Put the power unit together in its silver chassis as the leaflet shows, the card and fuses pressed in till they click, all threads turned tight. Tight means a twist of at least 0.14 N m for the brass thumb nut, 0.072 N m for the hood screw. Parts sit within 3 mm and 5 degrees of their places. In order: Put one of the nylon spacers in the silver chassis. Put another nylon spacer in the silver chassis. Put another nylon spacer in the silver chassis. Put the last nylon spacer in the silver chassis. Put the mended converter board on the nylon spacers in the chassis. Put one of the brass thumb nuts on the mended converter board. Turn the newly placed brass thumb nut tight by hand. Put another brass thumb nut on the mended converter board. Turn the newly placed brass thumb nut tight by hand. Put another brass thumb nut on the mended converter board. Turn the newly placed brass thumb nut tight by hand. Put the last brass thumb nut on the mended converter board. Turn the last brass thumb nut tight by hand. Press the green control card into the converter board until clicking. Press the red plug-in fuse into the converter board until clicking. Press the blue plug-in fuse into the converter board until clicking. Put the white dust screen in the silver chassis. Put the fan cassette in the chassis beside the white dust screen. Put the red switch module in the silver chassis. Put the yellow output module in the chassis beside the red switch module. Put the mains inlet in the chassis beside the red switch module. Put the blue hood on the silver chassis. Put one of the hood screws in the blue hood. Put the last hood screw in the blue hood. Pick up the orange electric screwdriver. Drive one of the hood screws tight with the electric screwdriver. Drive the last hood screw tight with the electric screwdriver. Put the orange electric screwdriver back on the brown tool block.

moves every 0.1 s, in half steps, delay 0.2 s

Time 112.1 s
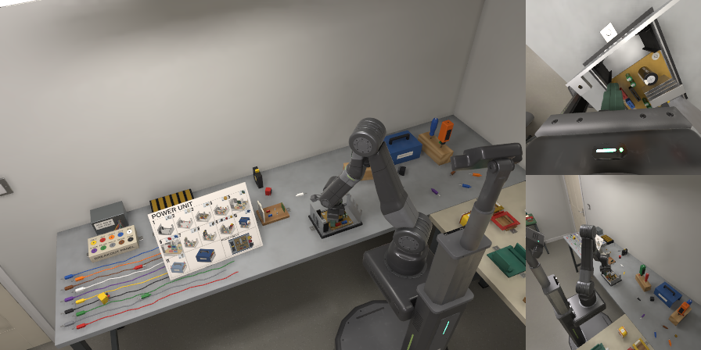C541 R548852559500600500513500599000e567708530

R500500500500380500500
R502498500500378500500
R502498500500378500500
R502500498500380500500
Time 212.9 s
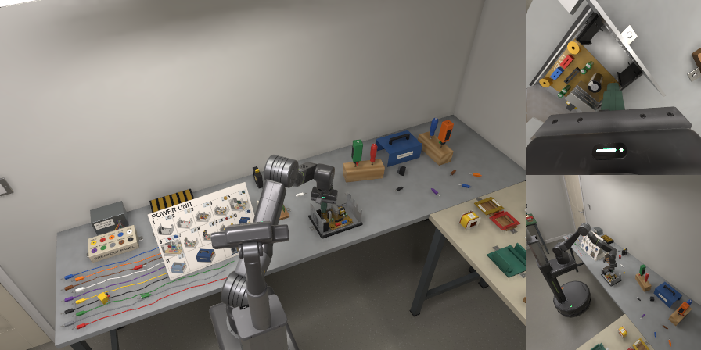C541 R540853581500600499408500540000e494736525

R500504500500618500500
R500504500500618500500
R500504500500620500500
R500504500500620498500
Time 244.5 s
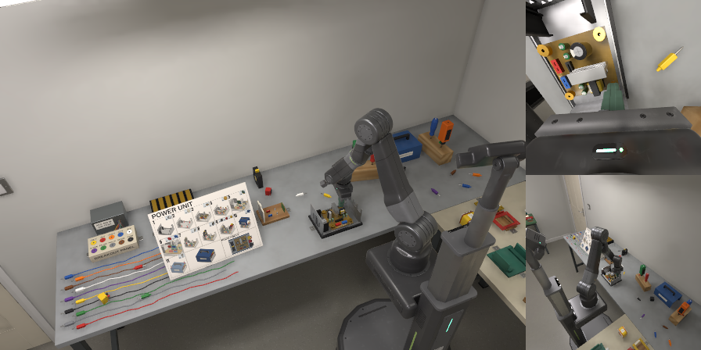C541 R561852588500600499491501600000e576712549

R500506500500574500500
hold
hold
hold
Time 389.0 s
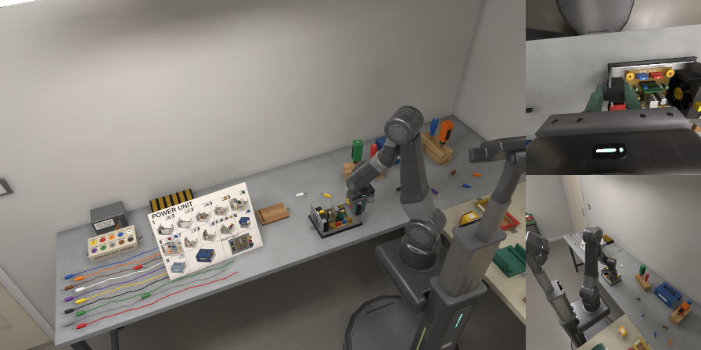C541 R577843571500600501406500465035e597701534

hold
R502500500
R502494500
R502486500
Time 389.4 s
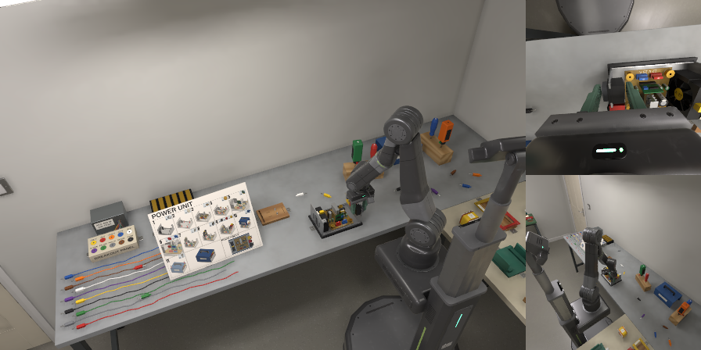C541 R577843571500600501406501465045e597702534

R500474500
R502464500
R502464498
R500474500
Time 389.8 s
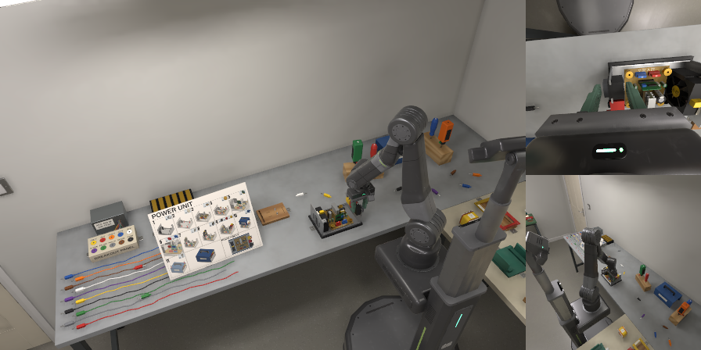C541 R577839571500600501406500465045e599700532

R500484500
hold
hold
hold
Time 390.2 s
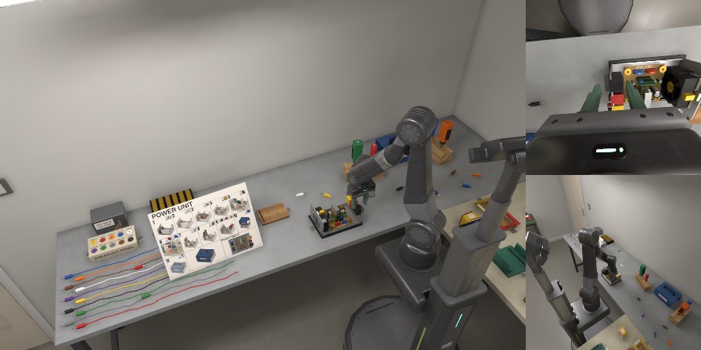C541 R577835571500600501406500465045e605698528

R500490500
R502480502500502500500
R509466513500506500500
R518460527500510500500
R532462549500520500500
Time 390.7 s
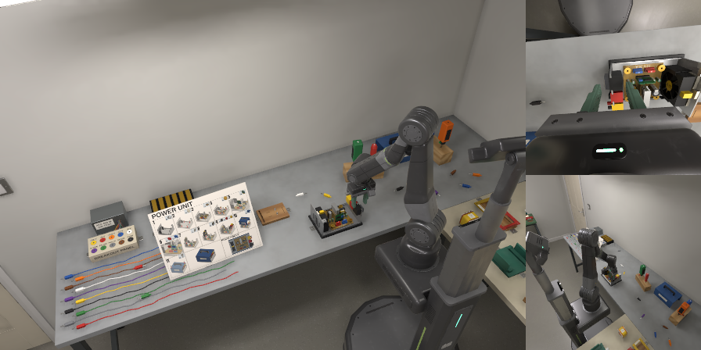C541 R577832571500600501406500466045e607698527

R545468570500528500500
R555468589500536500500
R562468599500540500500
R566466603500542500500
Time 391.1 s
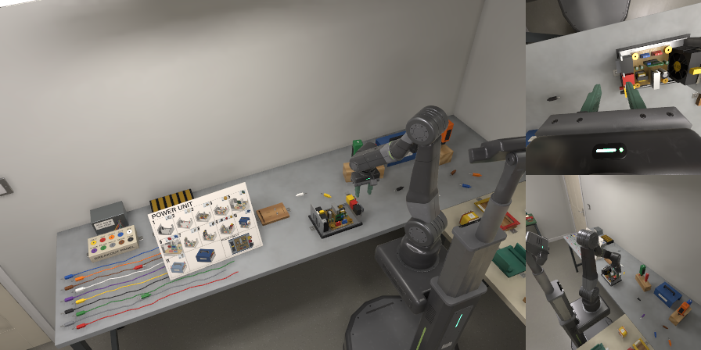C541 R583825581500600501402500479045e613697526

R566466603500542500500
R566466605500544500500
R566466605500544498500
R566466605500544498500
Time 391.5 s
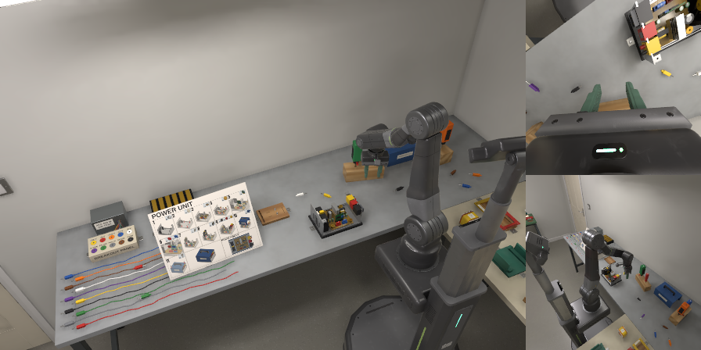C541 R597817602499600500400499509045e615698534

R566466603500542500500
R566472605502542500500
R566482605502544498500
R568496606500544498500
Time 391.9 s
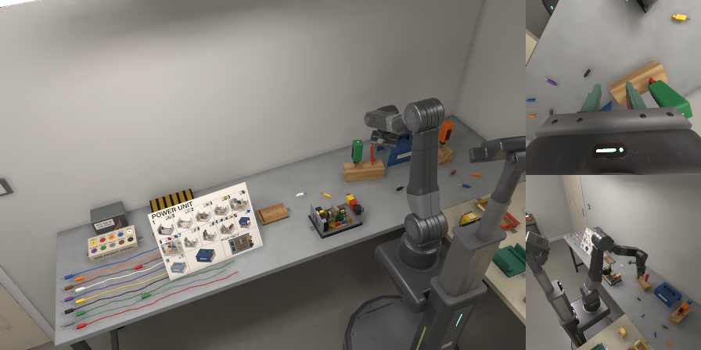C541 R611810625499600500408499540045e617701547

R568506606500544500500
R566516605502544500500
R564524603502542498500
R563526597502540498500
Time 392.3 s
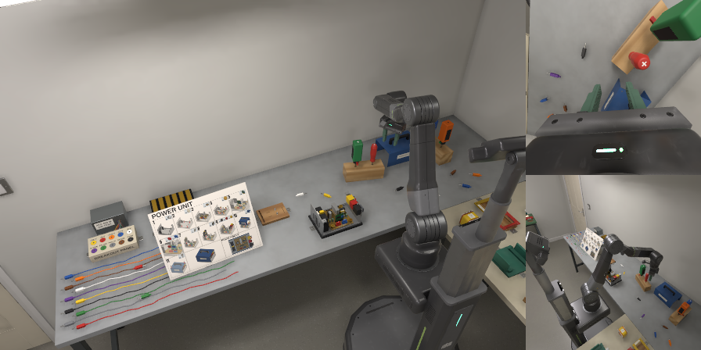C541 R625809648500600500426500567045e620709565

R559524591500538500500
R550518578502532500500
R543516568502528500500
R532512553502522500500
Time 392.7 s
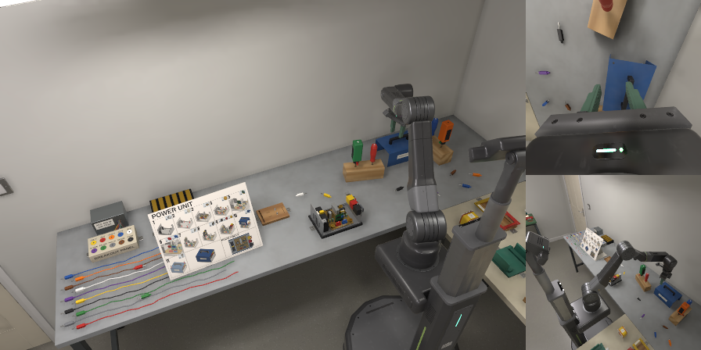C541 R639814669500600500449500586045e625722584

R525510540500518498500
R516506525500512498500
R509502515502506500500
R504500504502502500500
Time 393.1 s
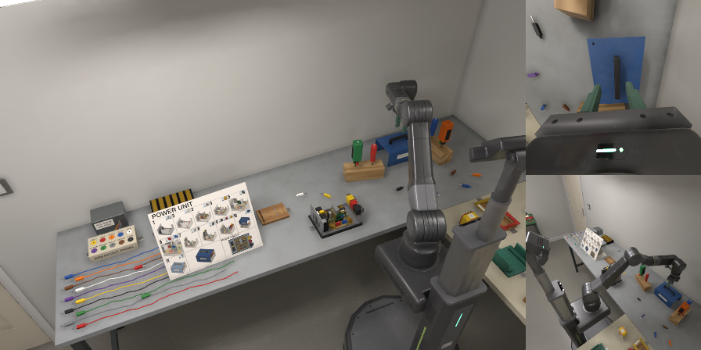C541 R647817682500600500465500594045e629733594

hold
R498498498
hold
hold
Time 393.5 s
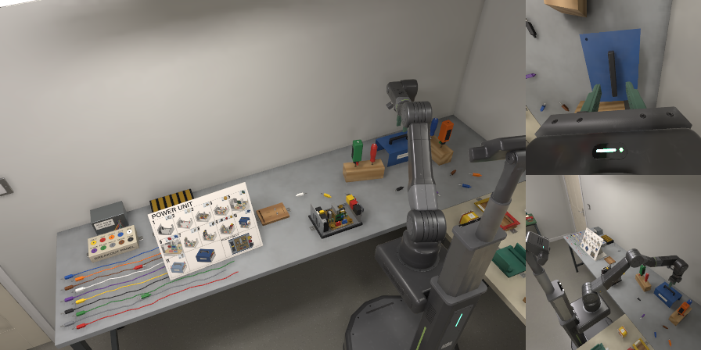C541 R648818684500600500468500595045e629735596

hold
hold
hold
R498496496
R496496496
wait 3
R498506496500502500489
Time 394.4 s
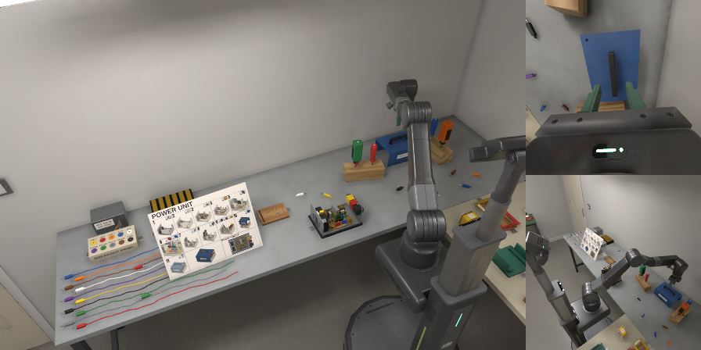C541 R648818684500600500468500595045e629735596

R498518496
R498534496
R498546496
R496546496
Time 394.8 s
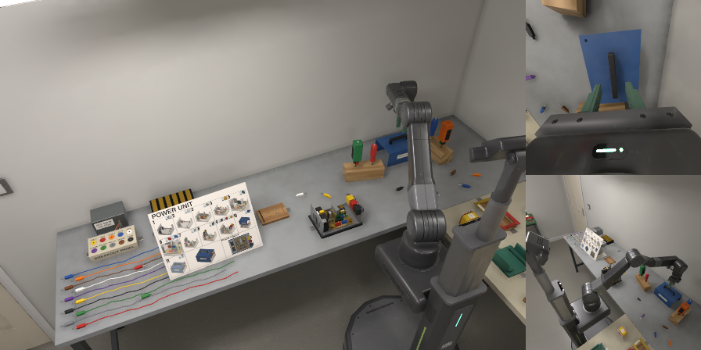C541 R648820684500600500469500595034e629736596

R498538498
R498532498
R500530498
R498524496
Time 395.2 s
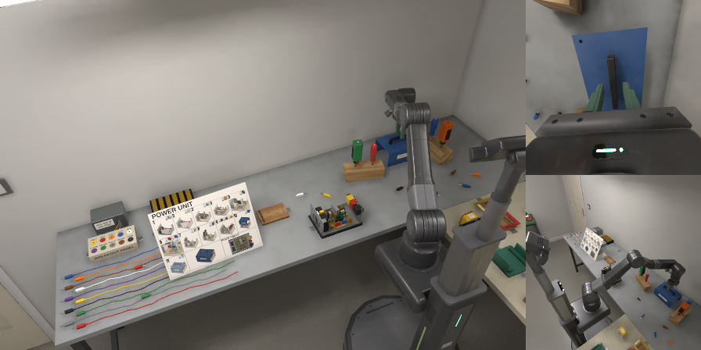C541 R647830684500600500469500595034e629738598

R498516496
R498508498
hold
hold
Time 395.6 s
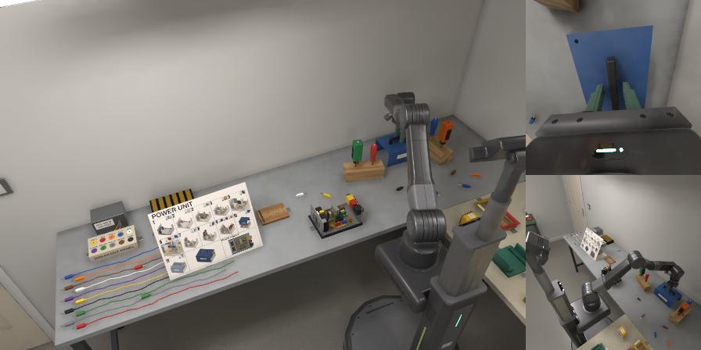C541 R647835683500600500469500595034e629740599

hold
R498496496500500500466
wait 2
R500498498
hold
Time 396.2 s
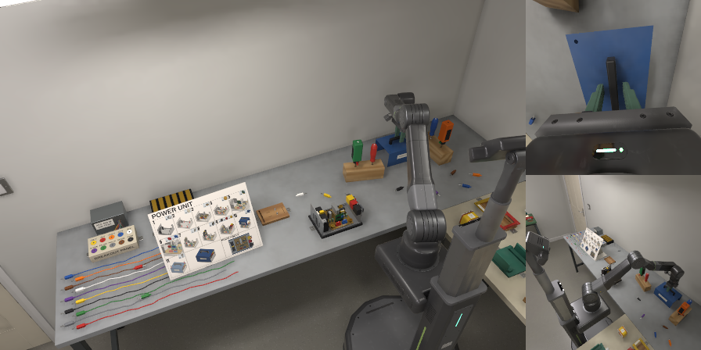C541 R647835683500600500469500595034e629740600

hold
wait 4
R498488498
R498474498
R498448498
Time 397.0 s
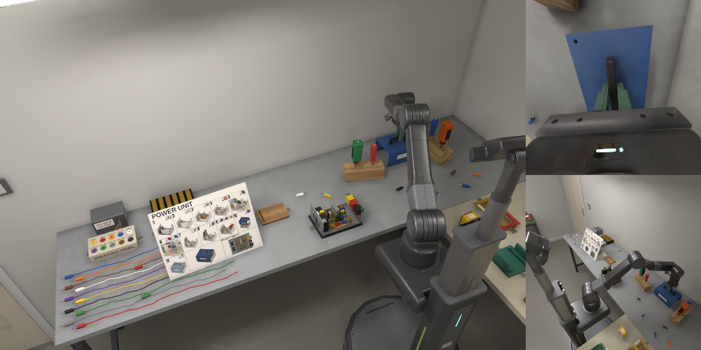C541 R647835683500600500469500595013e629740600

R498426496
R494406494
R489398489
R477392480
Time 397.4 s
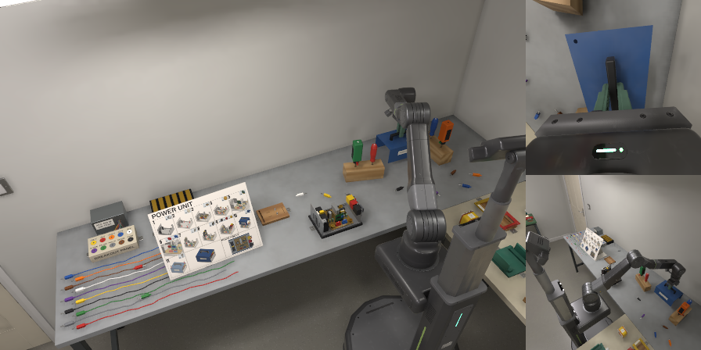C541 R647826683500600500469500595013e629737597

R470390474
R466388469
R466390469
R461394465
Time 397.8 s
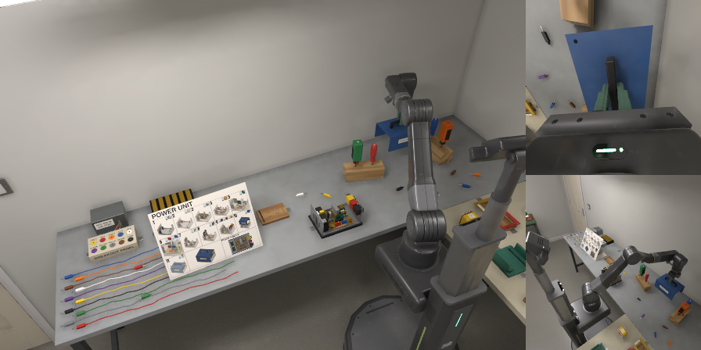C541 R643804680500600500469500595013e627729590

R453402458
R438418445500498500500
R429436434
R423450432
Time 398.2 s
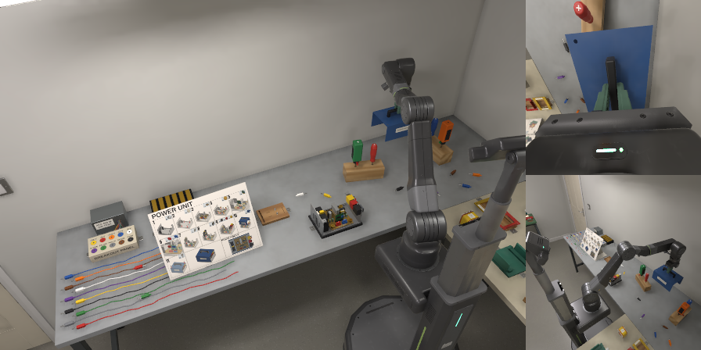C541 R635783673500600500469500595013e623720581

R423460432
R419478429
R418490425
R416496423
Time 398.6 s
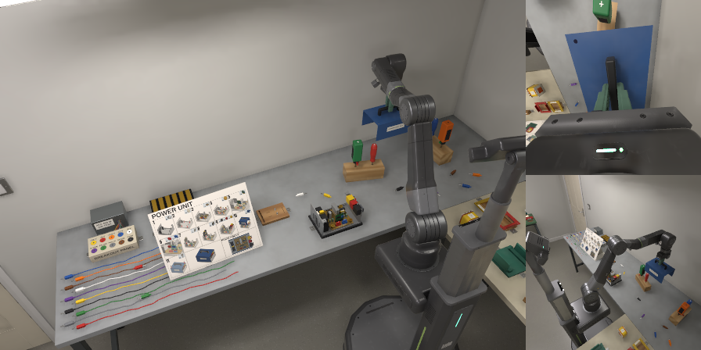C541 R620772659500600500468500595013e618710566

R414496421
R414496421500498500500
R414496423
R414496423
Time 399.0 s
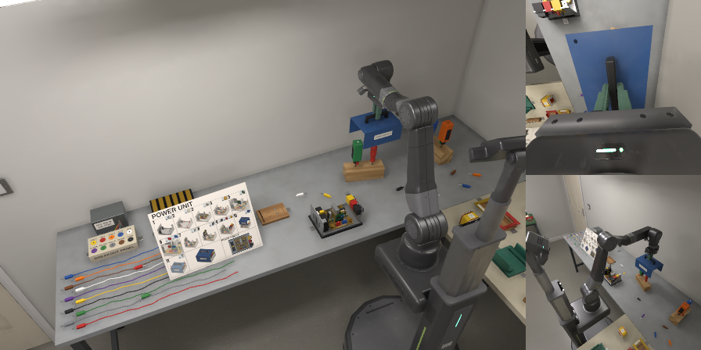C541 R602771643500600500468500595013e614703552

R414496423
R414496421
R416496421
R418496423
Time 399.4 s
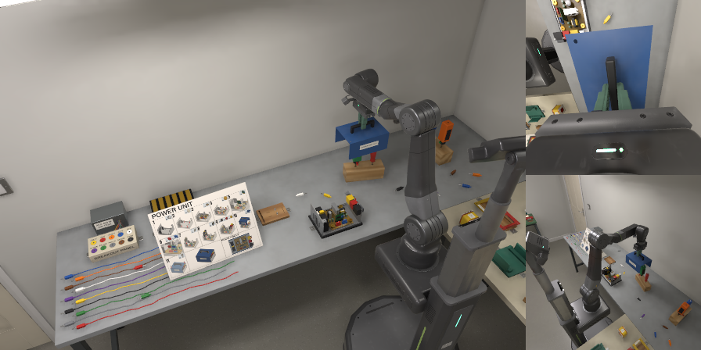C541 R583771627501600500467500595013e611700540

R421498430500498502500
R431510438
R442530447
R448552452
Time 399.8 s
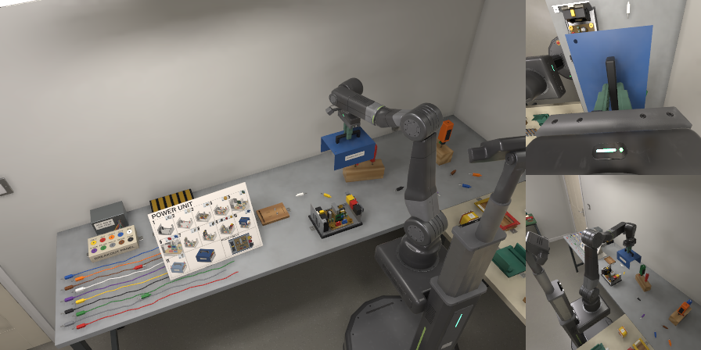C541 R565771611500600500467500594013e610698532

R448568452
R446576450
R444578447
R450574452
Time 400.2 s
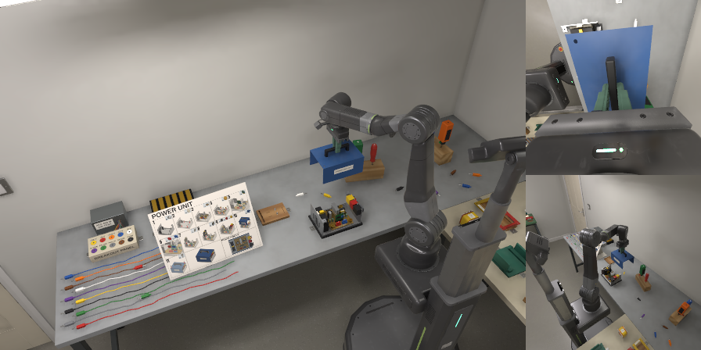C541 R552782601500600500467500594013e607698529

R459568461500498500500
R474558474
R489550485
R498534496
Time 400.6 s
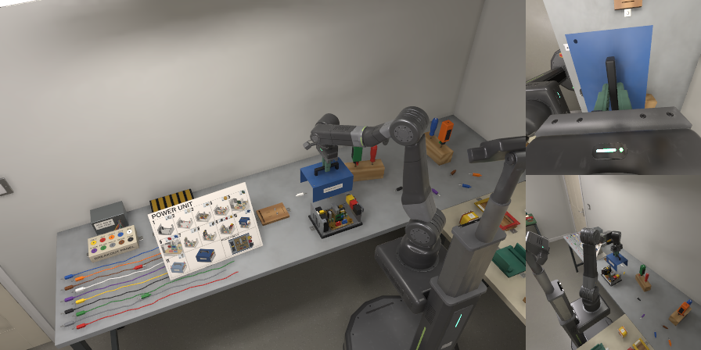C541 R541799591500600501466499594013e599700530

R502520498
hold
hold
hold
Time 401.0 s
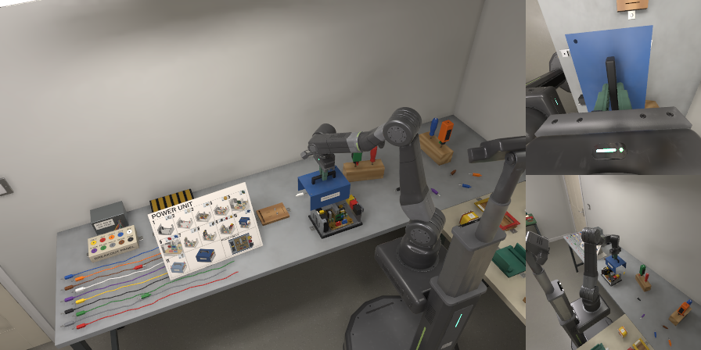C541 R539808589500600500466500594013e595701532

hold
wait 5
R506498500
hold
hold
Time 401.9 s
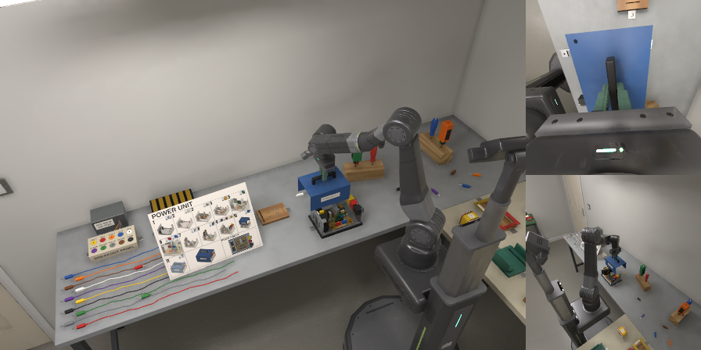C541 R539808589500600500466500594013e595701532

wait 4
R507496492
R513496485500502498500
R524498472
R531498460500500500500
